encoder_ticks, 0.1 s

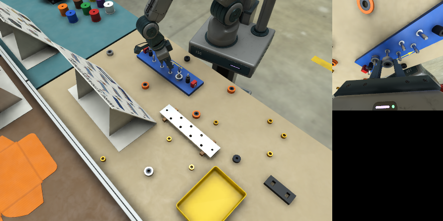R joints 25 20 1 122 9 58 14, 382 -109 81, -25 25 -94, -69 -72 -1, 32. Torso joints 505. Base. Camera 1035 323 883, -45 -32 -83, -53 85 -4
2327,2272,2060,3435,2145,2706,2212,32,505,0,0,2048

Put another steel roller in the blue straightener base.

2327,2278,2060,3437,2146,2698,2211,22,505,0,0,2048
